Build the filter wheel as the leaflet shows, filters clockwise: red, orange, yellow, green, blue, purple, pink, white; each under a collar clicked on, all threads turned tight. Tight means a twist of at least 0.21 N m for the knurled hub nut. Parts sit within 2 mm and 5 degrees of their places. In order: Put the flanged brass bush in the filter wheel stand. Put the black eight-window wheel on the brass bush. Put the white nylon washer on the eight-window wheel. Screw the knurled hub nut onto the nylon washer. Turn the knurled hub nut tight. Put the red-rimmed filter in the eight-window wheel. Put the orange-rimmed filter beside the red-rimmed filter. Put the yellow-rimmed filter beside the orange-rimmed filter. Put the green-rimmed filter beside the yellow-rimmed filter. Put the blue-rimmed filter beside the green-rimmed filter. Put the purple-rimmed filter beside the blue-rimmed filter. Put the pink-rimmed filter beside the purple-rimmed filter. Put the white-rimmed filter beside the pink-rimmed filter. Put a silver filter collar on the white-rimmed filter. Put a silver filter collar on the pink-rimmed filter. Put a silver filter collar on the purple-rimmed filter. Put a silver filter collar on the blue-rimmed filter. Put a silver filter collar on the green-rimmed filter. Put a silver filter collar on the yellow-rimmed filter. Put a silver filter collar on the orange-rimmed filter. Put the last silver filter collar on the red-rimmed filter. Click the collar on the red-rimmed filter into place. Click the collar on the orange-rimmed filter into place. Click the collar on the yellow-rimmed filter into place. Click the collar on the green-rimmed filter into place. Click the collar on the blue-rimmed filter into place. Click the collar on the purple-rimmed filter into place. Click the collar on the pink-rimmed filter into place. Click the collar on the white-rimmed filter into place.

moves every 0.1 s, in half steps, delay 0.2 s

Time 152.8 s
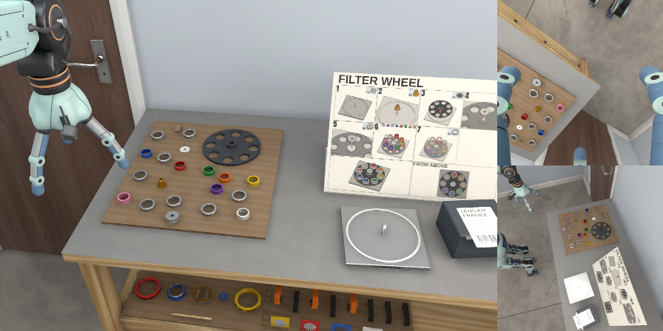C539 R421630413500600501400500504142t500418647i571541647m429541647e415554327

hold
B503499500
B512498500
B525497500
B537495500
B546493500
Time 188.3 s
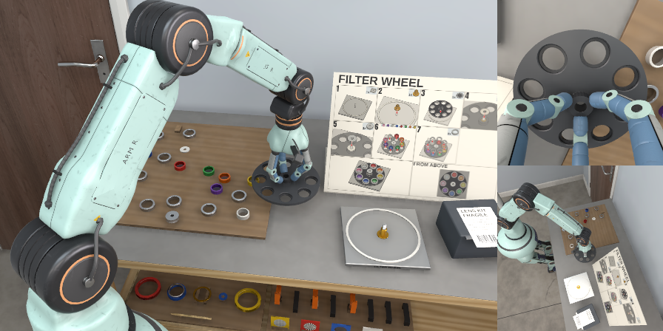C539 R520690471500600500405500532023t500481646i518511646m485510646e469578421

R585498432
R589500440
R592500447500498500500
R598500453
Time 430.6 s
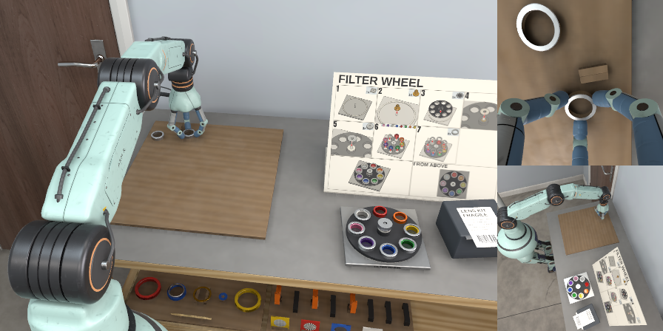C539 R449704540500600500575500566033t500476646i521512646m479512646e439618457

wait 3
R500494500
R500484500
R501464499
R509450495
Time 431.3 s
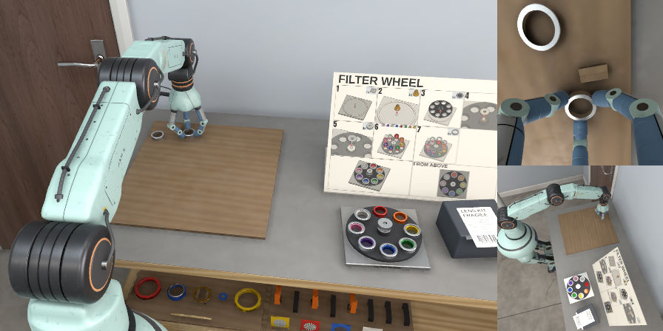C539 R449703540500600500575500566033t500476646i521512646m479513646e439618457

R533448474499502501500
R560456455499504501500
R577472442500506500500
R581490438500506500500
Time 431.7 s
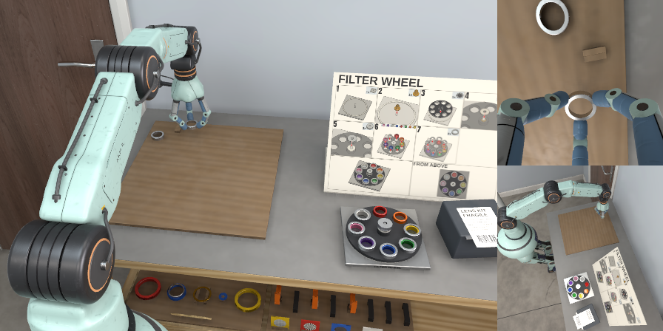C539 R454693536500600500576500565033t500476646i521512646m479513646e440610454

R584498435500504500500
R584500435500504500500
R586500434499506499500
R587500435497506500500
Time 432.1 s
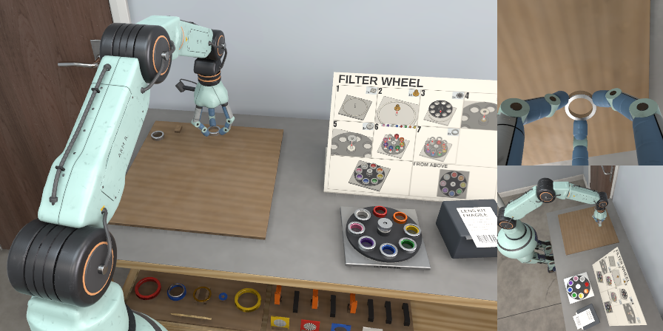C539 R472691523500600501578500562033t500476646i521512646m479513646e448596446

R586500437499506501500
R584500435
R584498435499504499500
R584500435499506499500
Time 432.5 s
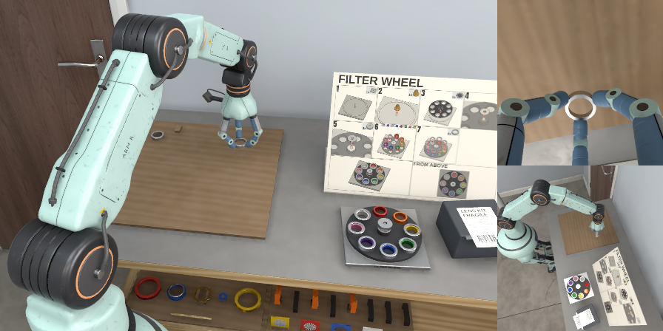C539 R491691508499600500581500559033t500476646i521512646m479513646e456590439

R586500437499506499500
R586500437500506500500
R587500435500506500500
R586500437
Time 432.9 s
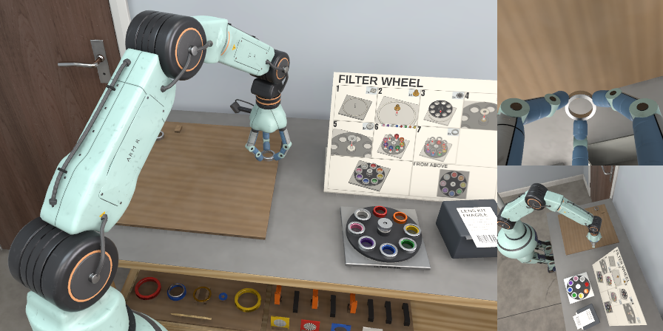C539 R510691494500600500583500556033t500476646i521512646m479513646e464587432

R586500437499504499500
R586500437499506499500
R587500438499506499500
R589500440500504500500
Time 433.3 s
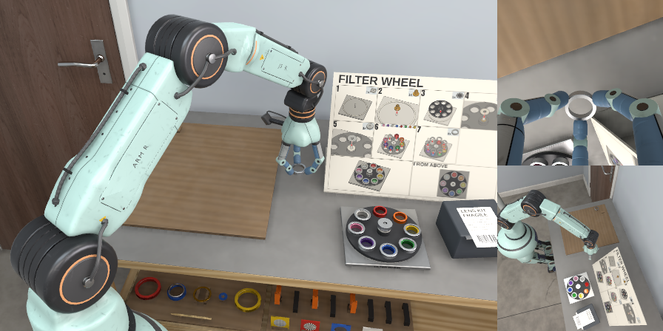C539 R528691480500600500585500553033t500476646i521512646m479513646e473586426

R591500442500504500500
R590500444499506499500
R592502447499506499500
R594500451500506500500
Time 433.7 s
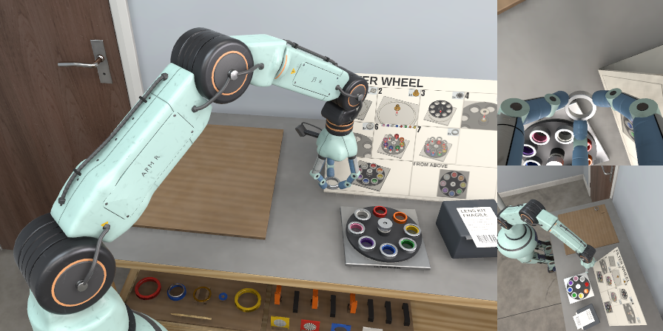C539 R548691466499600500587501549033t500476646i521512646m479513646e483590420

R596500454
R596500457500504497500
R583502463500506497500
R570502470500506500500
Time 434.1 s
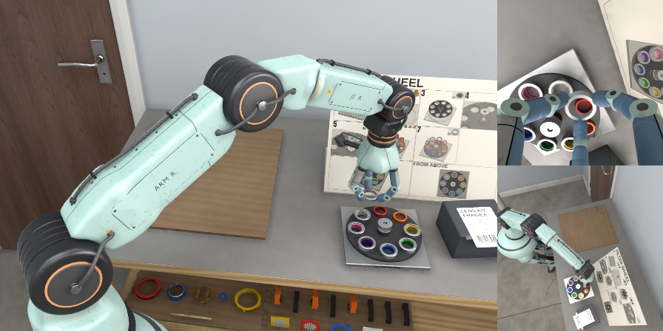C539 R568691455499600500589501546033t500476646i521512646m479513646e495600415

R552500479500506500500
R534500487
R516500493500502497500
R504500499
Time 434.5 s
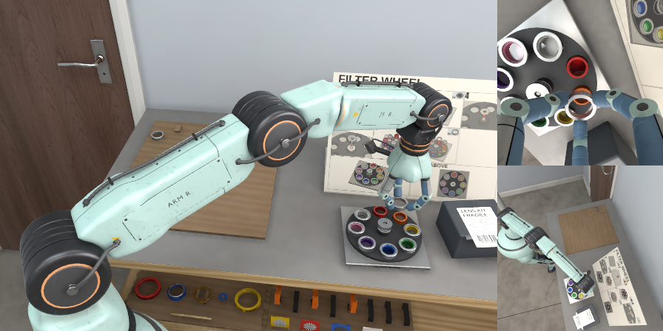C539 R582691449499600500591501542033t500476646i521512646m479513646e505614411

hold
hold
R500514503
R499528501
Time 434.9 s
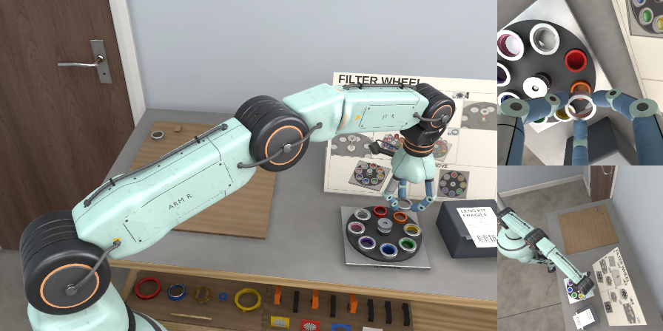C539 R583691448500600500591500542033t500476646i521512646m479513646e506616410

R499538501
R500540500
R500534500
R500520500
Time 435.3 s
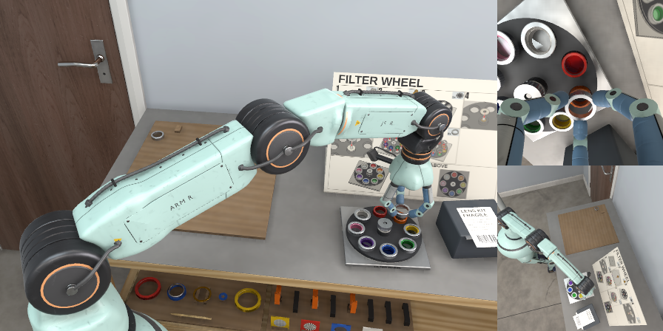C539 R583697449500600500591500542033t500476646i521512646m479513646e506618411

R500508500
hold
hold
Rt500507498i491495497m510494496
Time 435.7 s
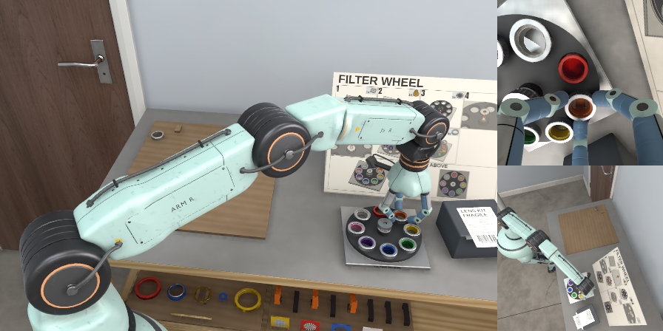C539 R583701449500600500591500542033t500476646i521512646m479513646e507620411

Rt500502499i497498499m503498499
Rt500499500i501500500m499501500
R500502500t500497500i503502500m497502500
Rt500497500m497502500
hold
Rt500498500
hold
R500498500m499501500
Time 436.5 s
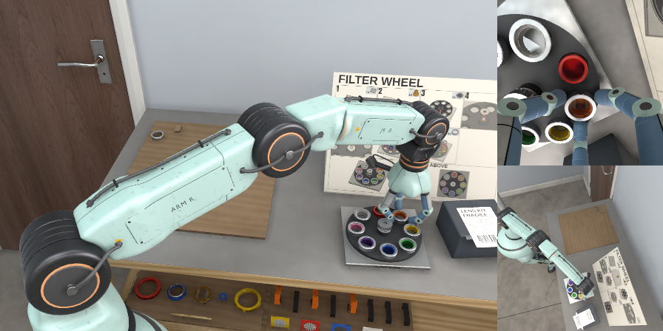C539 R583701449500600500591500542041t500472646i525514646m476515646e507620411

R500484500
R499468501t500499500m499500500
R490458504i501501500
R477456510t500499500
R447468525500496500500t500499500
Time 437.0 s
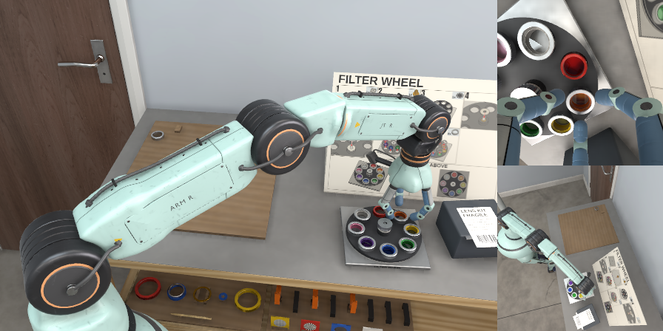C539 R583696449500600500591500542042t500471646i525514646m475515646e506618411

R416486539499490501500i501500501m499500501
R402494547499486501500
R401498549500486500500
R403500549500488500500
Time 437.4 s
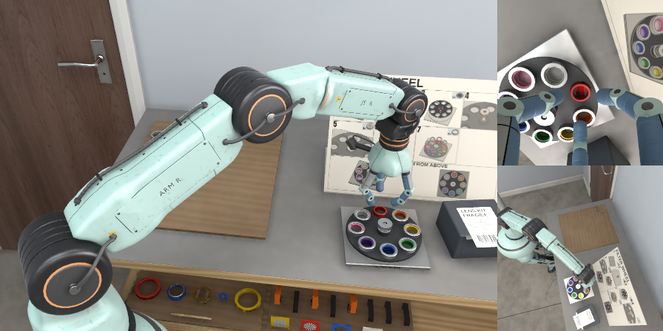C539 R570691455500600500589500546044t500470646i526515646m474515647e499604414

R405500548500488503500
R402498550500488503500
R405498550500488500500
R405500553500486500500
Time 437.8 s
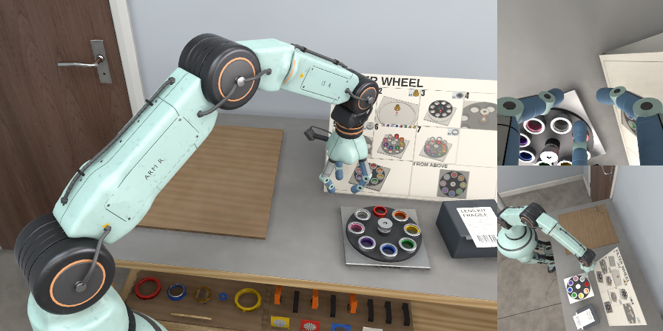C539 R548691467500600500584500555045t500470646i526515647m474515647e486592419

R405500553501486501500
R406500552500488503500
R406500552499488501500
R406500555500488500500
